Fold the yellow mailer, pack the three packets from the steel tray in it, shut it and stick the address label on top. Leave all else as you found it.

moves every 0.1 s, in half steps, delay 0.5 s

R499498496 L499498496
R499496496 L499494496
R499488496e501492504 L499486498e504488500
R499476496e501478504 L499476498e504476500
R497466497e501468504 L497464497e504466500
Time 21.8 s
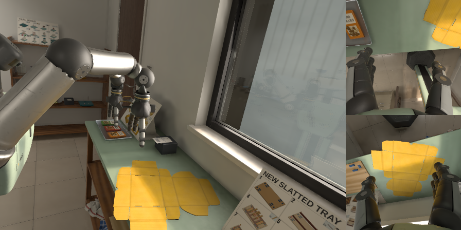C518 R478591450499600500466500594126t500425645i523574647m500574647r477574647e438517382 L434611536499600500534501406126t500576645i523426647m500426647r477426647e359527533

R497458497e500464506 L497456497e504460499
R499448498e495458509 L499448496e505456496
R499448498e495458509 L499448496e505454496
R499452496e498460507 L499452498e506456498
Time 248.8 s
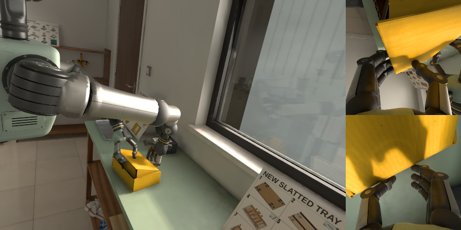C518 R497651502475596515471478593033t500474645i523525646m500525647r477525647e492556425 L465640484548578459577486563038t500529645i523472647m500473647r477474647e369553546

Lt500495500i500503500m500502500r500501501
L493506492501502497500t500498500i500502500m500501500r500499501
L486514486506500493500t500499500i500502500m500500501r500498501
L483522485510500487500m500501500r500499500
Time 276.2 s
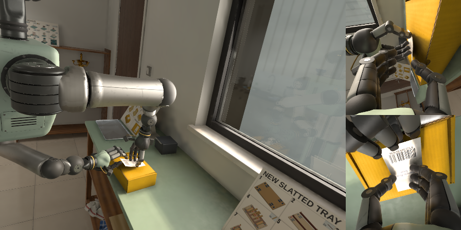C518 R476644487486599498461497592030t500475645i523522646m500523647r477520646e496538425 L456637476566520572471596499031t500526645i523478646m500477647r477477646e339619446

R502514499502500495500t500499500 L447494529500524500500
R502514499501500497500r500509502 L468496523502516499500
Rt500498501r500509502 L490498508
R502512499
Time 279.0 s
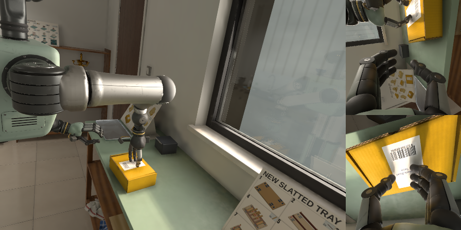C518 R475642487502600501462500592032t500473646i523523647m500523646r477522647e495535426 L421624507591532525466594502030t500525645i523478646m500477647r477477646e294569518

R491534493 L496494512
R496530495
R499518496499500498500
R499514496
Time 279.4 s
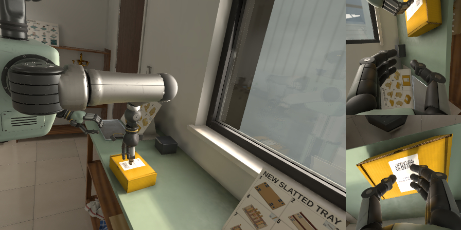C518 R466641483502600501462500592030t500475645i523523647m500523646r477523647e496534425 L415619521590542512459591496030t500525645i523478646m500477647r477477646e300537533

hold
hold
Rr500502501
Rt500501500m500501501 L501498497
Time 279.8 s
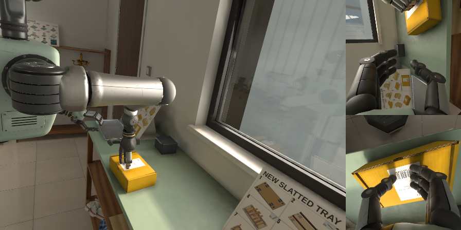C518 R464645482502600501462500592030t500475645i523523646m500523646r477522646e495537426 L415619523590542511458591495030t500525645i523478646m500477647r477477646e301534534

Rr500503501 L502498495
Rt500502500 L502498495
Ri500502501
Rr500504501
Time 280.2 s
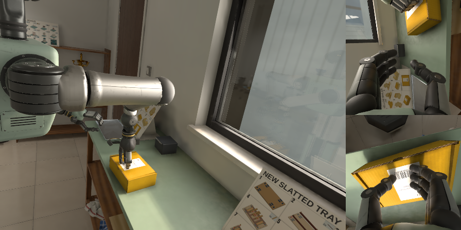C518 R464645482503600501462500592030t500475645i523522646m500522646r477522646e495538427 L415619523590542511458591495030t500525645i523478646m500477647r477477646e301534534

Rm500502501
hold
R500506496
R500492496501500502500i500503501r500505501
R500476496m500502501
R500460496503500501500i500501500m500500501r500501500
R511448485503498501500t500499500i500499500m500499500r500498500
R528438472503498503500e532456455
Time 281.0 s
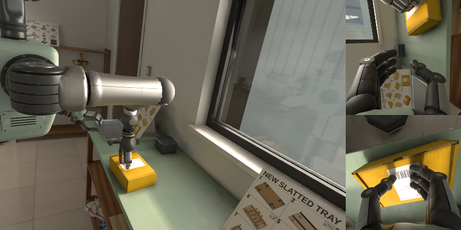C518 R464645482503600501462500592030t500475645i523522646m500523646r477522646e495538427 L415619523590542511458591495030t500525645i523478646m500477647r477477646e301534534

R544436455504500505500m500499499r500498500e539452435
R561438442505498502500
R565446431504492500500
R561458425504484499500
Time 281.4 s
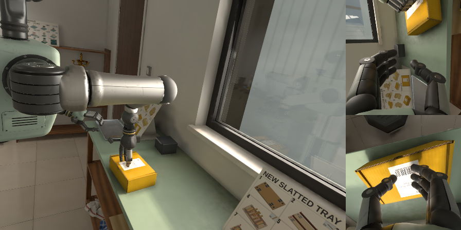C518 R465640482502600502462499592030t500476645i523525647m500524647r477526647e497533423 L415619523590542511458591495030t500525645i523478646m500477647r477477646e301534534

R558464419503478497500
R558466413504472494500e523472394
R559468410504470494500e514470389 L499498496
R557468415503470497500
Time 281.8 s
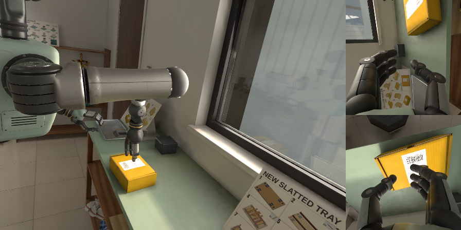C518 R475626472500600506460495591030t500475645i523524647m500523647r477524647e507524405 L415619523590542511458591495030t500525645i523478646m500477647r477477646e301534534

R548472425503474497500
R539480442503480497500
R524488463501488497500
R509494486
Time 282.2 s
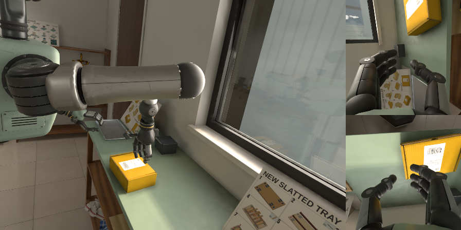C518 R488619454501600509444493583030t500475645i523524647m500523647r477524647e512518382 L415619523590542511458591495030t500525645i523478646m500477647r477477646e301534534

hold
hold
hold
hold
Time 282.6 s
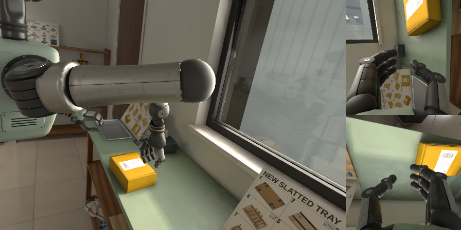C518 R498614440502599513430492571030t500475645i523524647m500523647r477524647e512517364 L415619522590542511458591495030t500525645i523478646m500477647r477477646e301534534

hold
hold
hold
hold
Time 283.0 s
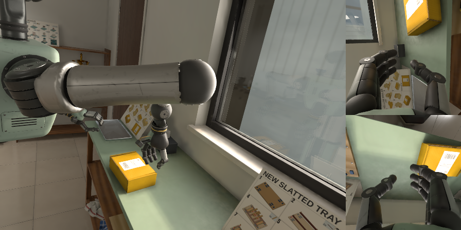C518 R498613440502599512430493571030t500475645i523524647m500523647r477524647e512516364 L415619523590542511458591495030t500525645i523478646m500477647r477477646e301534534

hold
hold
hold
hold
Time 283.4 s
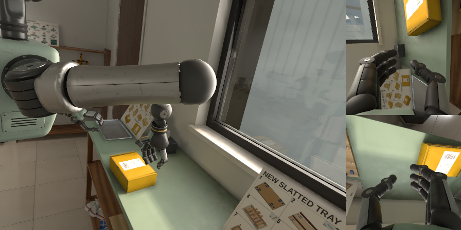C518 R498613440502599512430493571030t500475645i523524647m500523647r477524647e512516364 L415619523590542511458591495030t500525645i523478646m500477647r477477646e301534534

hold
hold
hold
hold
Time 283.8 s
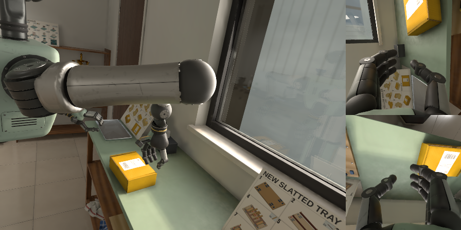C518 R498613440502599512430493571030t500475645i523524647m500523647r477524647e512516364 L415619523590542511458591495030t500525645i523478646m500477647r477477646e301534534

hold
hold
hold
hold
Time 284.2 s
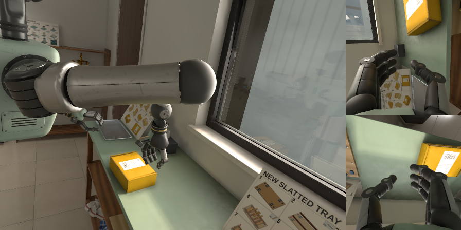C518 R498613440502599512430493571030t500475645i523524647m500523647r477524647e512516364 L415619523590542511458591495030t500525645i523478646m500477647r477477646e301534534

done
